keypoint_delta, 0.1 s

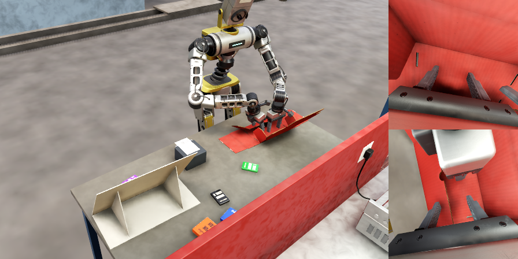R 395 1070 1514, 32 93 18, 57 -4 -82, 62. L 495 1102 1548, 1 100 -2, -83 0 -56, 68. Base. Camera 1117, 2 59 81, 100 -3 0

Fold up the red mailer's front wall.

R500511497504502488498498495 L500511502494500503502500508 B500500500
